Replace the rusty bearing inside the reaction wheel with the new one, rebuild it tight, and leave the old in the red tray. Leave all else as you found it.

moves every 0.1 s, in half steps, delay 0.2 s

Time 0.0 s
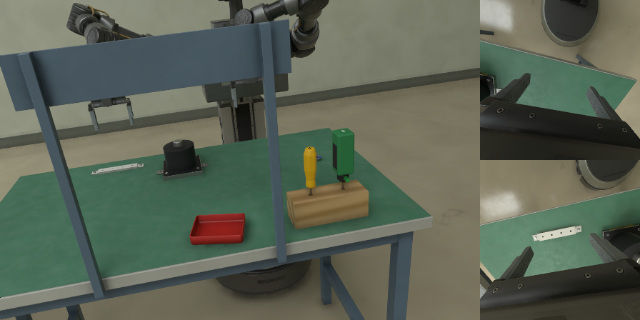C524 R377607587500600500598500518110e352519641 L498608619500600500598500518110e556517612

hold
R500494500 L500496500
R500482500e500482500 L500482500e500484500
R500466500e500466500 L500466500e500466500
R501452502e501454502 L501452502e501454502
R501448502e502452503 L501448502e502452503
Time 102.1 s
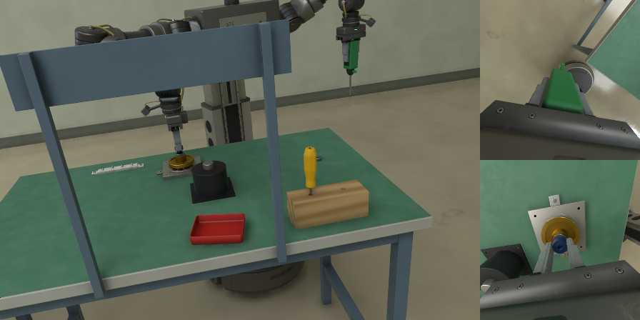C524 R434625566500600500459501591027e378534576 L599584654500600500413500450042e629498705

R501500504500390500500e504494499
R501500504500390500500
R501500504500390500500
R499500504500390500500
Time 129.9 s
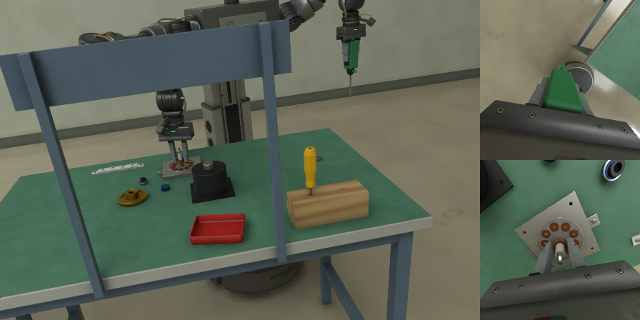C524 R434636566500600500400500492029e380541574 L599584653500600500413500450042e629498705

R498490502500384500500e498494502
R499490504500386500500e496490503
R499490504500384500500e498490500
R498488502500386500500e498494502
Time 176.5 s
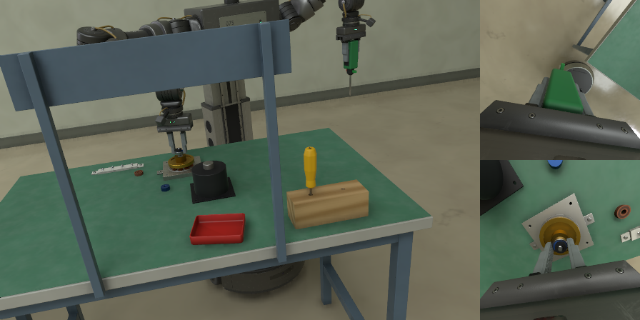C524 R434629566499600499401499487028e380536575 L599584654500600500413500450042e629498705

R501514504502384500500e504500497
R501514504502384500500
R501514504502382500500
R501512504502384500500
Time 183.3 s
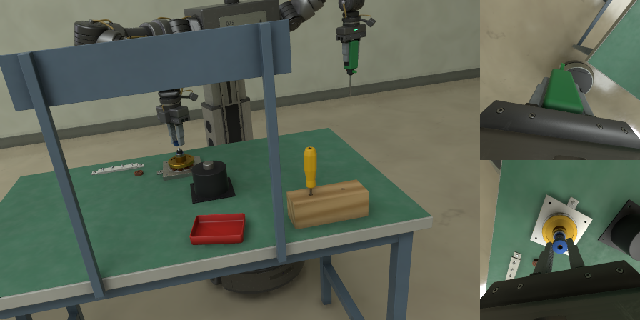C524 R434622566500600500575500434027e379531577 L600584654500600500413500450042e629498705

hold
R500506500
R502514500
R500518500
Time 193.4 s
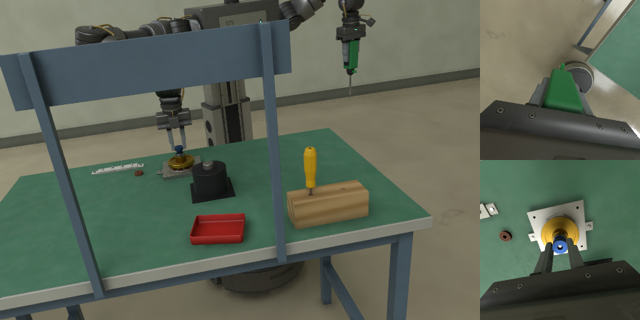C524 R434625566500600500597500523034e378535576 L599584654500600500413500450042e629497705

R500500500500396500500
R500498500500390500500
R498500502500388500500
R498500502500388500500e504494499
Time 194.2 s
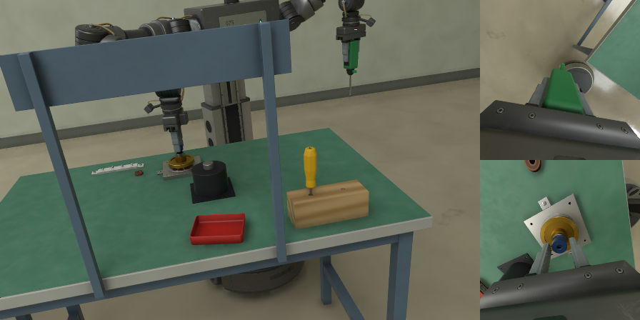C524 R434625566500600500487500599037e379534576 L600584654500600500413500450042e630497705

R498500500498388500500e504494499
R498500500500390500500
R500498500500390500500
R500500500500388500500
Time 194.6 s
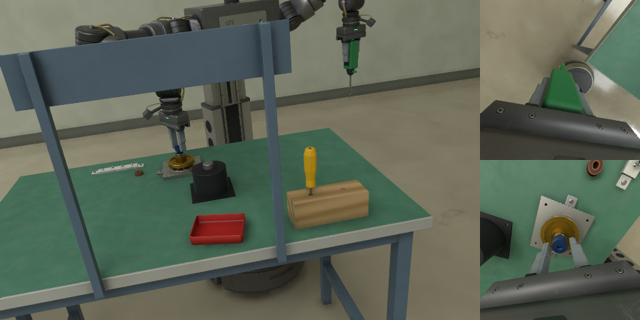C524 R434625566500600500419500558037e379533576 L599584654500600500413500450042e630497705

R500500500500388500500
R498500500500390500500e504492499
R500500500500390500500
R500498500500388500500
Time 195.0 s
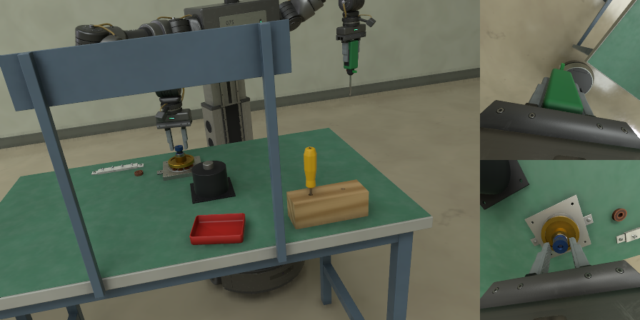C524 R434625566500600500402500482037e379533576 L600584654500600500413500450042e630497705

R500500502500386500500
R498500502500386500500
R498500500500388500500e502494500
R500500500500388500500
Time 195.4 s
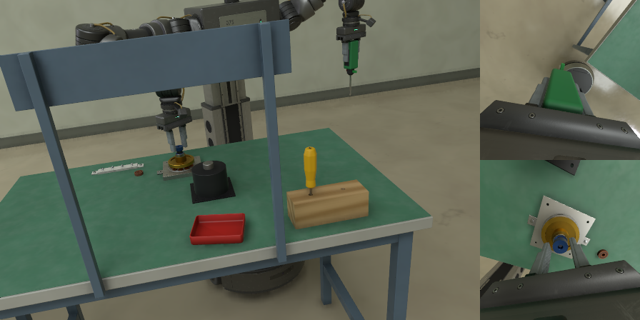C524 R434625566500600500445500416037e379534576 L600584654500600500413500450042e630497705

R500500500500388500500
R500500500500388500500
R500498500500390500500
R500500500500400500500e500496500
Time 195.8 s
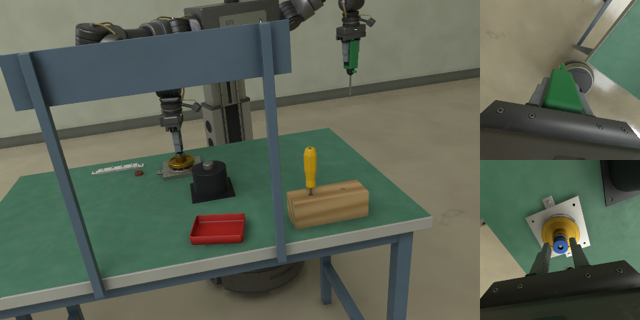C524 R434625566500600500523500403037e379533576 L600584654500600500413500450042e630497705

R498500500500422500480
R500500500500484500500
R500500500500546500500
R500500502500588500500
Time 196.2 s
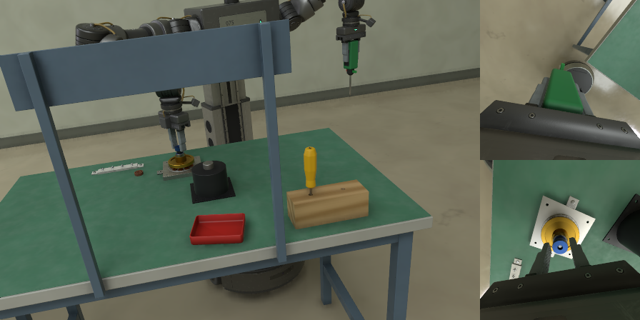C524 R434625566500600500576500435028e379533576 L600584654500600500413500450042e629497705

R500500502500604500500e498498500
R500500502500610498500
R500500502500612500500
R500500502500612500500e502498498
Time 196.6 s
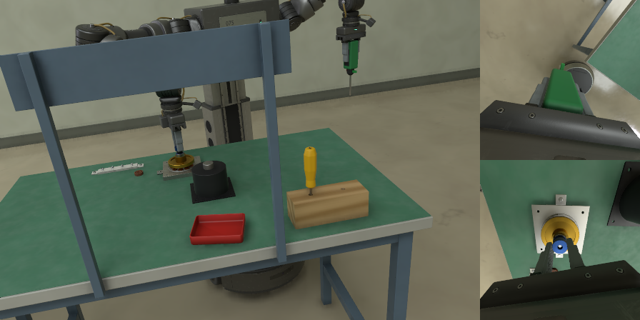C524 R434625566500600500522500403026e379533576 L599584654500600500413500450042e629498705

R500500502500612498500
R500500502500612500500
R500500502500614500500
R500500502500612500500e500498500
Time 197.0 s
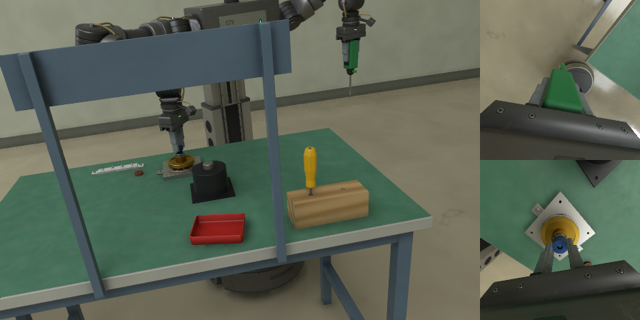C524 R434625566500600500445500417026e379533576 L599584654500600500413500450042e630497705

R500500502500610500500
R500500502500612500500
R500500502500612500500e498500500
R500500502500612500500
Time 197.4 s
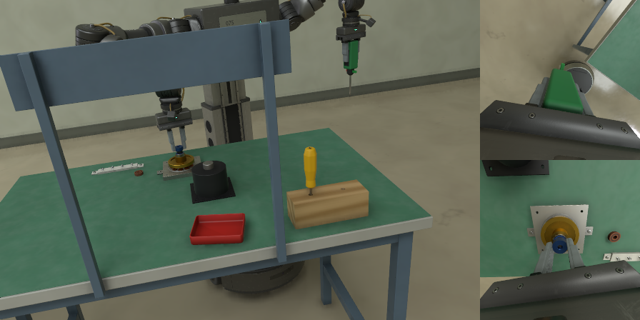C524 R434625566500600500402500483026e379534576 L599584654500600500413500450042e629497705

R500500502500612500500
R500500502500612500500e502498500
R500500502500612500500
R500500502500612500500
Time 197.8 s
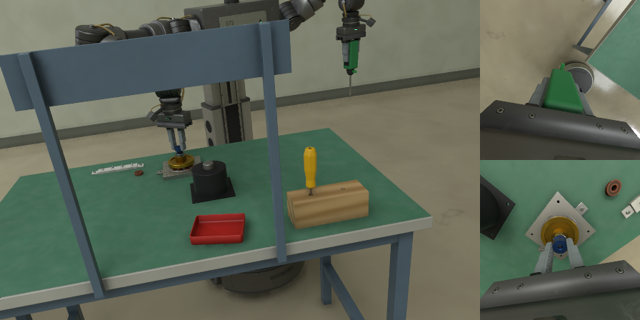C524 R434625566500600500420500560026e379534576 L599584654500600500413500450042e629497705

R500500502500612500500
R500500502498612500500e498502500
R500500502498614500500
R500500502500612500500e500500500
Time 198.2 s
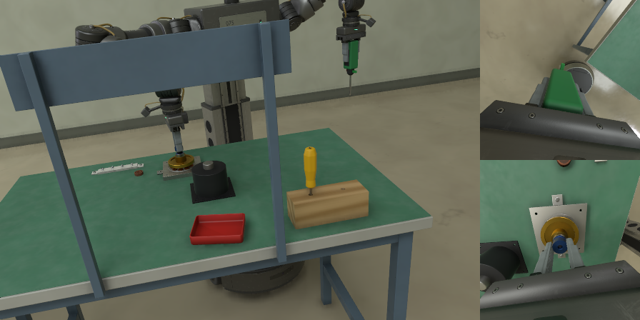C524 R434625566500600500488500599026e379534576 L599584654500600500413500450042e629498705

R500500502500614500500
R500500502500612500500
R500500502500610498500e500500502
R500500502500600498500
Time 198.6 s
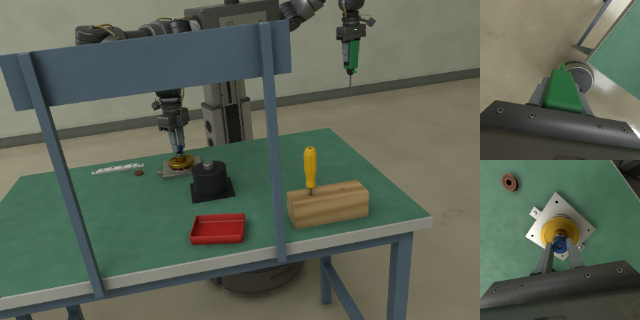C524 R434626566500600500564500577026e379535576 L599584654500600500413500450042e629498705

R500500502500584500500
R500500502500550500500
hold
hold
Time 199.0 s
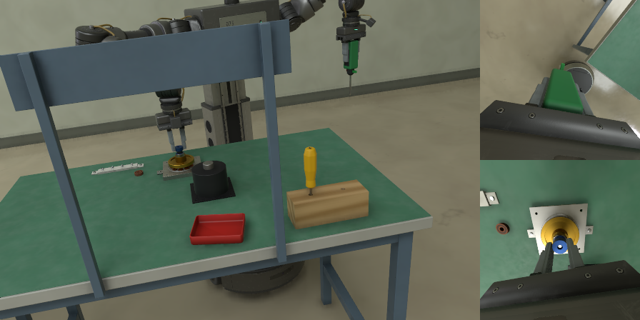C524 R434626566500600500598500521026e379535576 L599584654500600500413500450042e629498705

hold
R500500502500468500510
R500500502500434500500
R500500500500406500500e502494500
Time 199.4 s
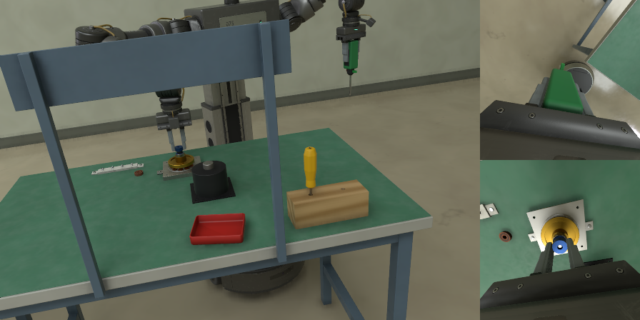C524 R434626566500600500598500520026e379535576 L599584654500600500413500450042e629498705

R500498498500394500500
R500498500500388500500
R500500500500388500500
R500500500500388500500e498496500
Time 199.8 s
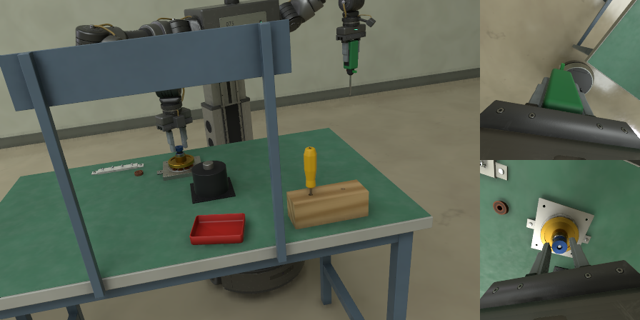C524 R434625566500600500563500578036e379534576 L600584654500600500413500450042e629498705

R498500500500388500500
R500500500500388500500
R498500502500388500500e502500500
R500500500500388500500
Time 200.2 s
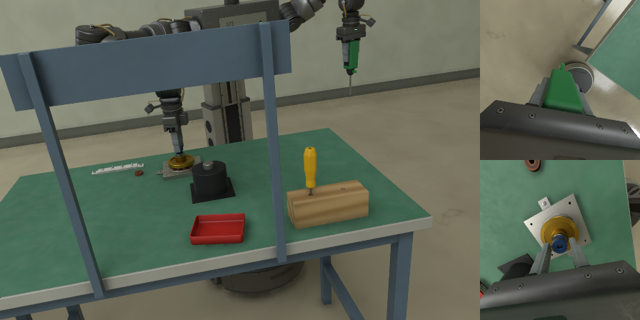C524 R434625566500600500487500599036e379534576 L600584654500600500413500450042e629498705

R500500500500388500500
R500500500500388500500e502496500
R498500500500390500500
R500498500498388500500
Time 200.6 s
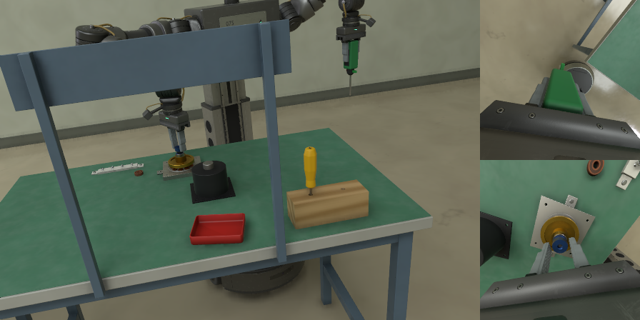C524 R434626566500600500419500559036e379534576 L599584654500600500413500450042e629498705

R500500500500388500500e502496498
R498500500500388500500
R498500500500388500500
R500500502500386500500
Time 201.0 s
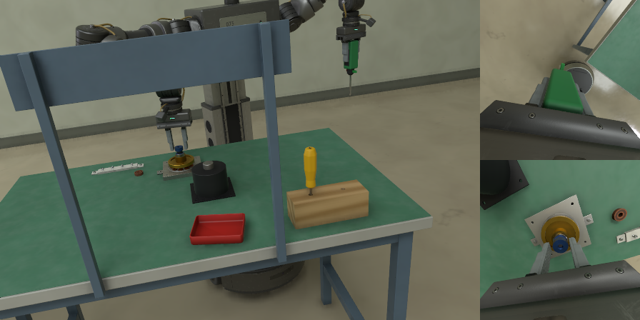C524 R434625566500600500402500482036e379533576 L600584654500600500413500450042e629497705

R500500500500388500500e500496500
R500500500500388500500
R500498500500388500500
R500498500500388500500
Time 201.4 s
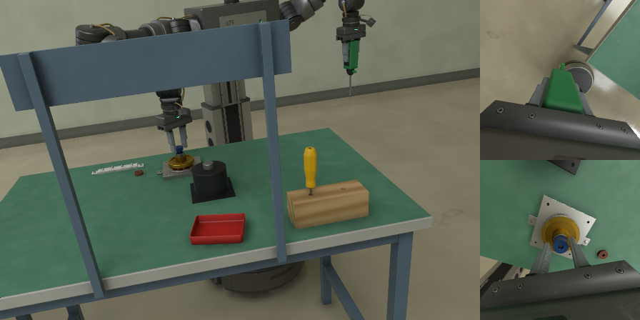C524 R434626566500600500445500416036e379533576 L599584654500600500413500450042e629498705

R498500500500388500500e500496500
R498500500500388500500
R500500500500390500500
R500500500500402500500
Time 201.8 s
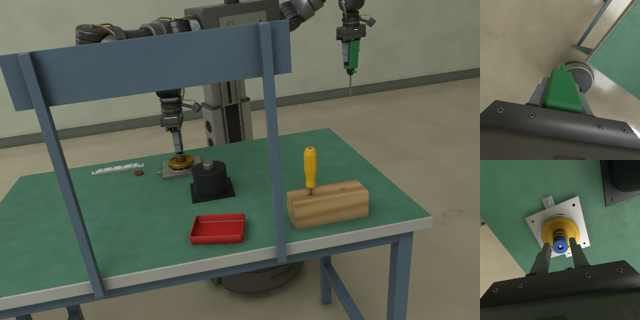C524 R434625566500600500524500403036e379533576 L600584654500600500413500450042e630497705

R500500500500422500481e502496500
R500500500500484500500
R500500500500546500500
R500500500500588500500
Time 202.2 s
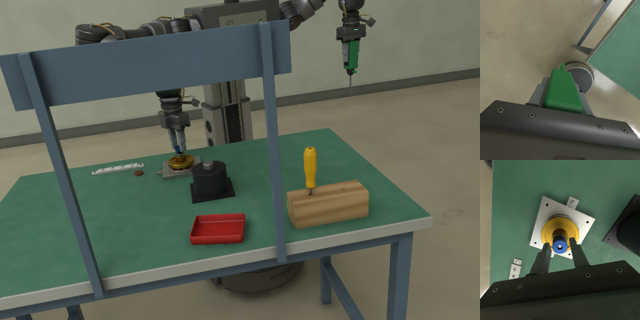C524 R434626566500600500576500435028e379533576 L599584654500600500413500450042e630497705

R500500500500604500500e496498501
R500500502500612500500
R500500502500612500500
R500500502500614498500e496500503
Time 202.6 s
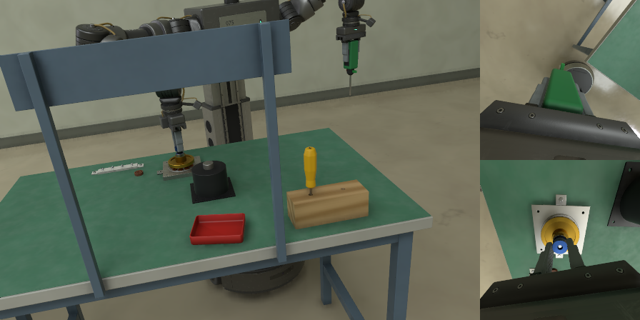C524 R434626566500600500523500403027e379533576 L600584654500600500413500450042e629498705

R500500502500612498500
R500500502500612500500
R500500502500610500500
R500500502500612500500e498498500
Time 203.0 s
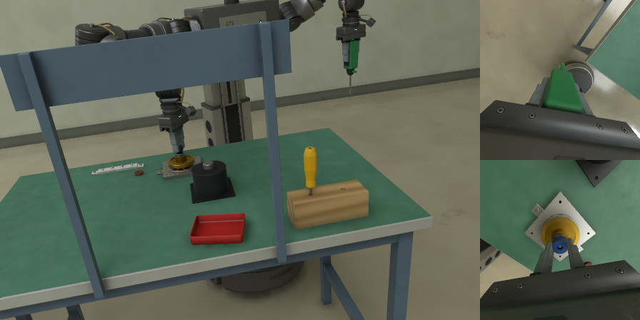C524 R434626566500600500445500417027e379534576 L599584654500600500413500450042e629498705

R500500502500612500500
R500500502500614500500
R500500502500612500500
R500500502500612500500e502494498
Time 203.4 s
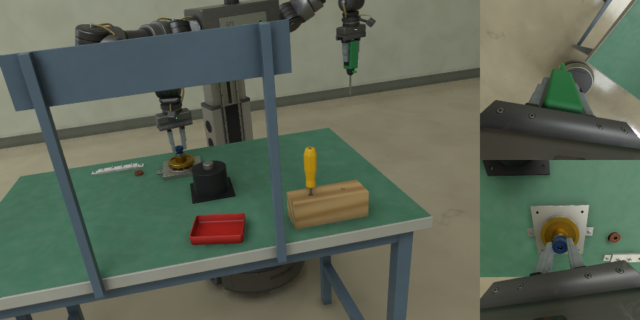C524 R434626566500600500402500483027e379534576 L600584654500600500413500450042e629498705

R500500502500610500500
R500500502500612500500
R500500502500614500500
R500500502500614498500
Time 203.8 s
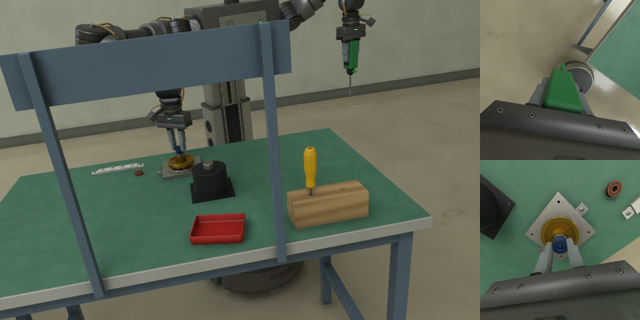C524 R434626566500600500419500559027e379534576 L599584654500600500413500450042e630497705

R500498502500612498500e498498502
R500498502500612500500
R500498502500612500500
R500498502500610498500
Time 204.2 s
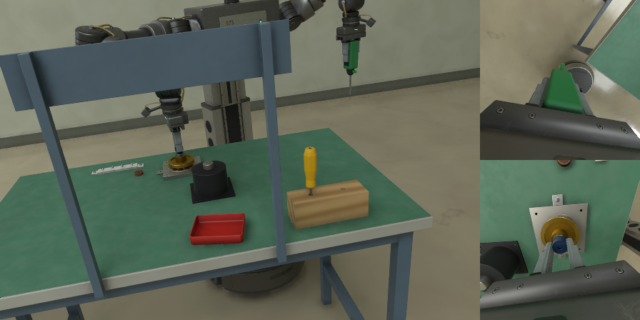C524 R434626566500600500489500599027e379534576 L599584654500600500413500450042e629498705

R502500502500610498500e498496500
R500500502500612500500
R500500502500610500500
R500498502500600500500
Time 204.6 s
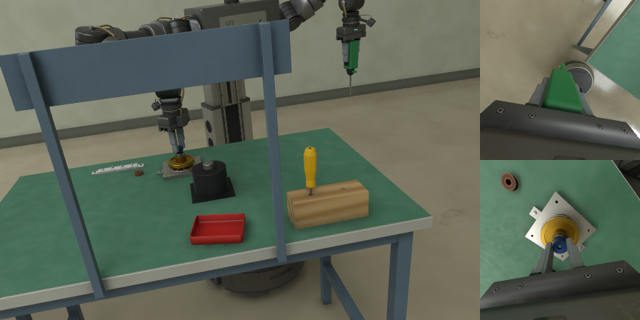C524 R434626566500600500563500577027e379534576 L599584654500600500413500450042e630497705

R500498502500582500500
R500498502500550500500
hold
hold
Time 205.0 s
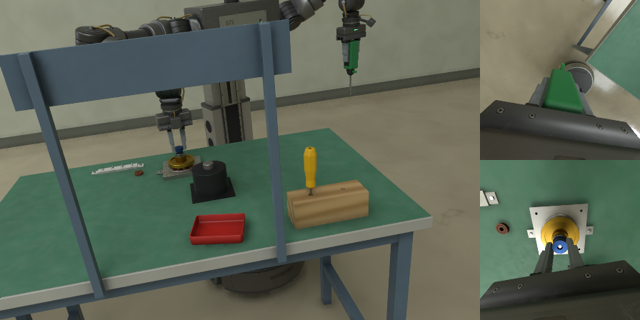C524 R434626566500600500598500522027e379535576 L599584654500600500413500450042e630497705

hold
R500498502500468500510
R500498502500434500500e500492500
R500498502500410500500
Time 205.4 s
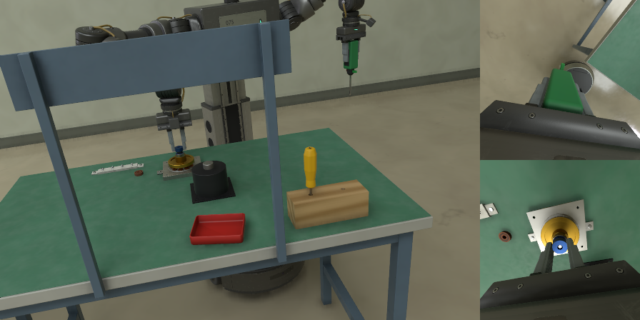C524 R434626566500600500598500520027e379535576 L599584654500600500413500450042e630497705

R500500500500398500500
R500500500500394500500
R500500498500392500500e500494500
R498500500500390500500
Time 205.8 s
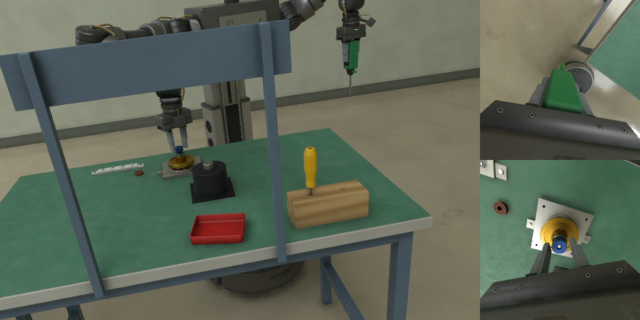C524 R434626566500600500564500576037e379535576 L600584654500600500413500450042e630497705

R500500500500390500500
R500500502500392500500
R500500500500392500500
R498500500500392500500e504492499
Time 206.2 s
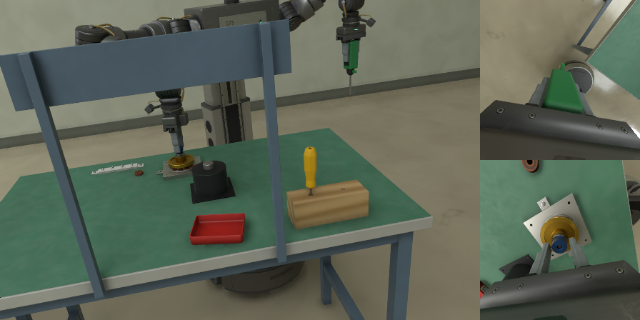C524 R434626566500600500490500600037e379534576 L600584654500600500413500450042e629497705

R498500500500392500500
R500498500498390500500
R500500500498390500500
R500500500500392500500
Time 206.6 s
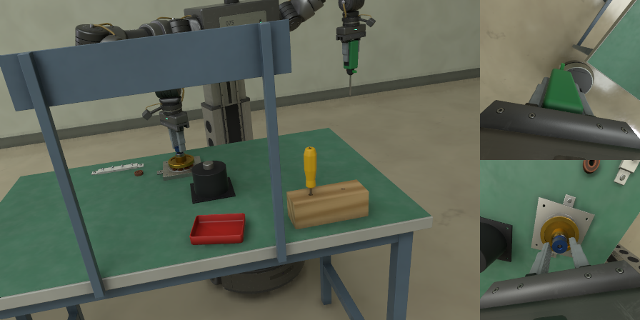C524 R434626566500600500423500563037e379534576 L600584654500600500413500450042e629497705

R498500500500392500500e504494499
R498500500500392500500
R500500500500390500500
R500500500500390500500
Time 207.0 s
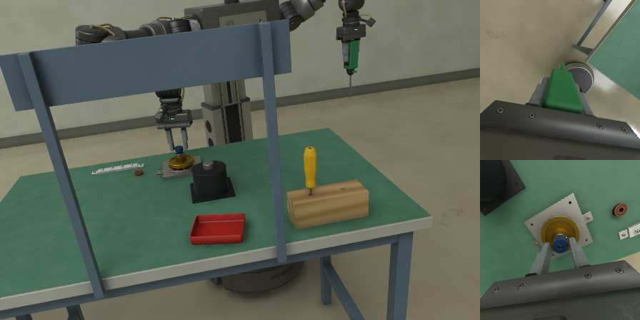C524 R434626566500600500400500490037e379533576 L599584654500600500413500450042e630497705

R500498500500390500500
R500500500500390500500e502496500
R498500502500390500500
R500498502500392500500
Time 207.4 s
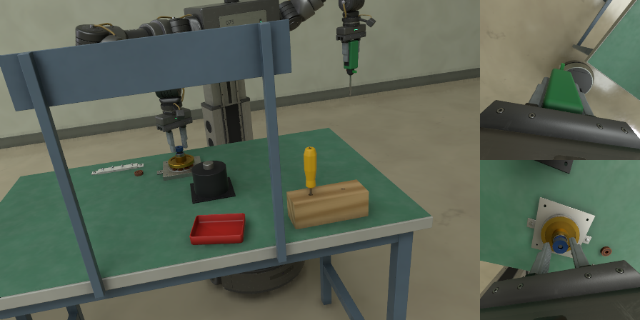C524 R434626566500600500438500422037e379533576 L600584654500600500413500450042e630497705

R500498500500390500500
R500500500500390500500e502496500
R498500500500392500500
R500500500500390500500
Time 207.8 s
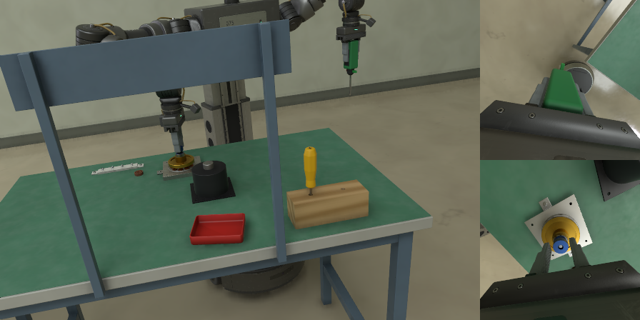C524 R434626566500600500512500401037e379533576 L600584654500600500413500450042e629498705

R500500500500394500500e498496500
R500500500500404500500
R500500500500424500481
R500500500500484500500
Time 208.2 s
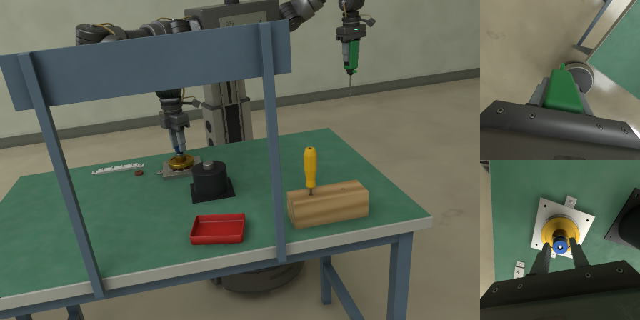C524 R434626566500600500578500437037e379533576 L600584654500600500413500450042e629498705

R498500500500546500500
R500500500500588500500e502498498
R500500500500606500500
R500500500500612500500
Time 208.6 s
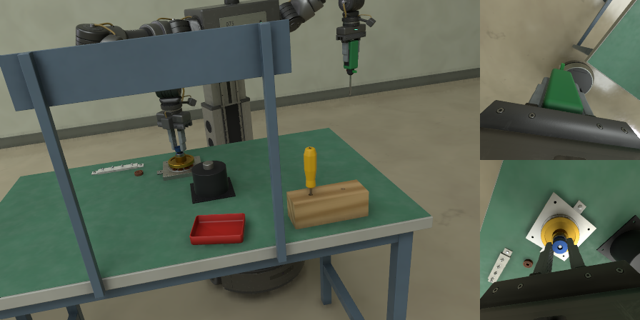C524 R434626566500600500577500436027e379533576 L600584654500600500413500450042e629497705

R500500500500612500500e500500500
R500500502500612500500
R500500502500610500500
R500500502500612498500e498500502
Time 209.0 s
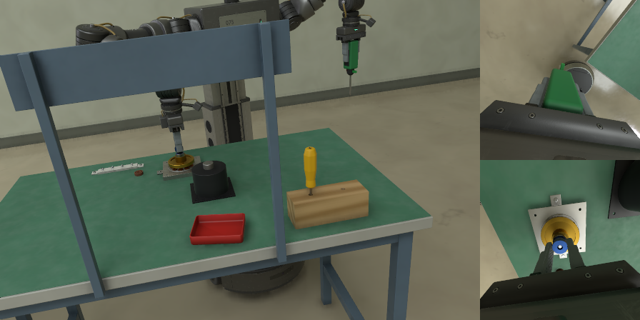C524 R434626566500600500507500400027e379533575 L599584654500600500413500450042e629497705

R500500502500612500500
R500500502500610500500
R500500502500612500500
R500500502500612500500e498500500
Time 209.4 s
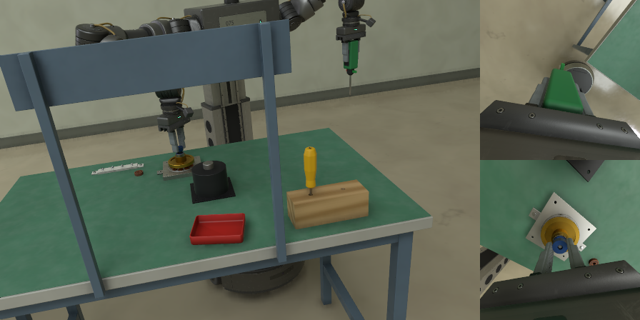C524 R434626566500600500433500426027e379534576 L599584654500600500413500450042e629497705

R500500502500614500500
R500500502500612500500
R500500502500612500500e500500500
R500500502500610500500
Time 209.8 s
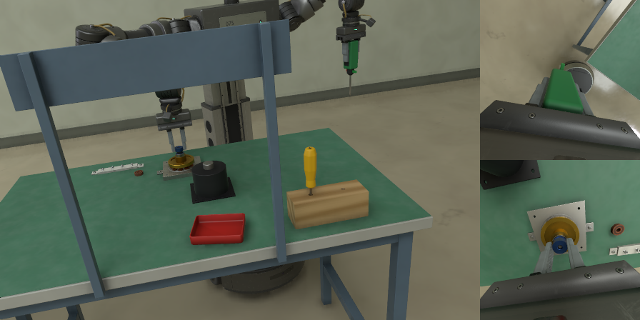C524 R434626566500600500400500498027e379534576 L599584654500600500413500450042e629498705

R500500502500610500500
R500500502500612500500e500500500
R500500502500612500500
R500500502500612500500
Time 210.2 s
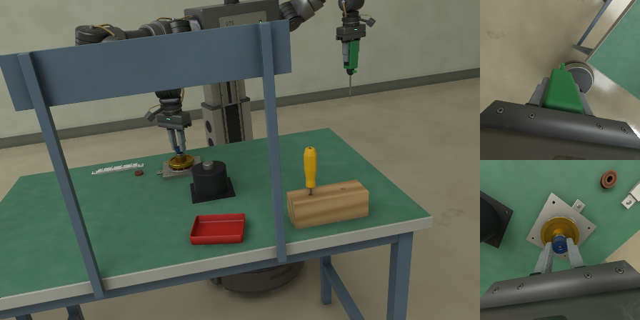C524 R434626566500600500429500571027e379534576 L599584654500600500413500450042e629498705

R502500502500616500500e502496498
R500500502500616500500
R498500500500614500500
R498500502500614500500
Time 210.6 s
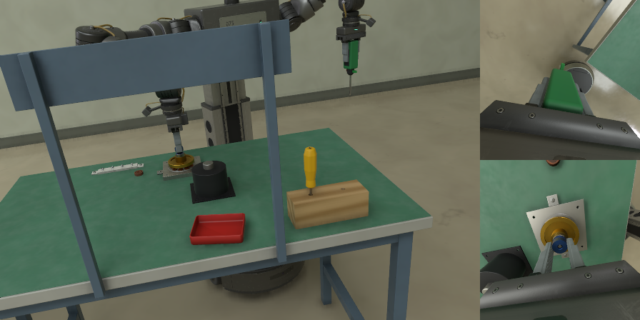C524 R434626566500600500503500600027e379534576 L600584654500600500413500450042e629497705

R498500502500614500500
R500500502500600498500e498498502
R500500502500586498500
R500498502500552500500
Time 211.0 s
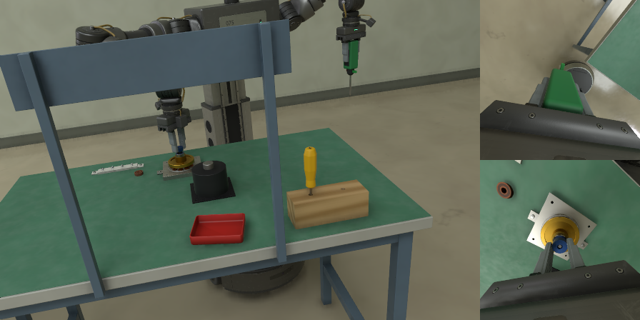C524 R434626566500600500573501569028e379535576 L599584654500600500413500450042e629498705

R500498502502520500500
hold
hold
hold
